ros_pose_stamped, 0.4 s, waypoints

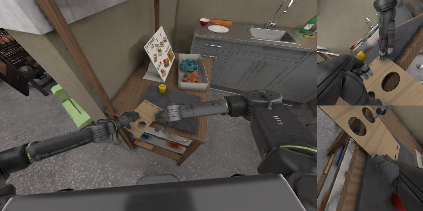R 425 -71 19, -4 -29 -96, 75 62 -22, 28, tips 47 87 63, 23 122 78, 3 133 81, -15 121 82, -34 105 70. L 427 106 50, 27 -26 -93, -66 65 -38, 51, tips 13 -6 104, 18 -69 105, 3 -69 105, -10 -69 102, -23 -71 92. Base. Head -4 53. Camera 127 -5 594, 60 -4 -80, -7 -100 0
right_pose: {position: {x: 0.4246, y: -0.0708, z: 0.0192}, orientation: {x: 0.412, y: 0.899, z: -0.143, w: 0.041}}
right_gripper: {position: 0.0279}
right_thumb: {thumb_x: 0.0466, thumb_y: 0.0870, thumb_z: 0.0626}
right_index: {index_x: 0.0226, index_y: 0.1220, index_z: 0.0777}
right_middle: {middle_x: 0.0029, middle_y: 0.1328, middle_z: 0.0807}
right_ring: {ring_x: -0.0150, ring_y: 0.1213, ring_z: 0.0815}
right_little: {little_x: -0.0337, little_y: 0.1047, little_z: 0.0700}
left_pose: {position: {x: 0.4272, y: 0.1065, z: 0.0503}, orientation: {x: -0.380, y: 0.905, z: -0.178, w: 0.075}}
left_gripper: {position: 0.0506}
left_thumb: {thumb_x: 0.0126, thumb_y: -0.0056, thumb_z: 0.1043}
left_index: {index_x: 0.0176, index_y: -0.0687, index_z: 0.1054}
left_middle: {middle_x: 0.0034, middle_y: -0.0689, middle_z: 0.1052}
left_ring: {ring_x: -0.0104, ring_y: -0.0693, ring_z: 0.1021}
left_little: {little_x: -0.0230, little_y: -0.0713, little_z: 0.0916}
base: {forward: 0.0000, left: 0.0000, turn_left: 0.000}
head: {pan: -0.070, tilt: 0.922}

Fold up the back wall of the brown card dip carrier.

right_pose: {position: {x: 0.4236, y: -0.0720, z: 0.0153}, orientation: {x: 0.410, y: 0.898, z: -0.153, w: 0.036}}
right_gripper: {position: 0.0125}
right_index: {index_x: 0.0228, index_y: 0.1208, index_z: 0.0786}
right_middle: {middle_x: 0.0062, middle_y: 0.1246, middle_z: 0.0898}
right_ring: {ring_x: -0.0151, ring_y: 0.1213, ring_z: 0.0815}
right_little: {little_x: -0.0336, little_y: 0.1046, little_z: 0.0703}
left_pose: {position: {x: 0.4137, y: 0.1441, z: 0.0534}, orientation: {x: -0.381, y: 0.906, z: -0.169, w: 0.071}}
left_gripper: {position: 0.0571}
left_thumb: {thumb_x: 0.0129, thumb_y: -0.0037, thumb_z: 0.1043}
left_index: {index_x: 0.0176, index_y: -0.0741, index_z: 0.1054}
left_middle: {middle_x: 0.0034, middle_y: -0.0743, middle_z: 0.1053}
left_ring: {ring_x: -0.0104, ring_y: -0.0743, ring_z: 0.1022}
left_little: {little_x: -0.0230, little_y: -0.0743, little_z: 0.0916}
base: {forward: -0.0001, left: -0.0001, turn_left: 0.000}
head: {pan: -0.068, tilt: 0.922}
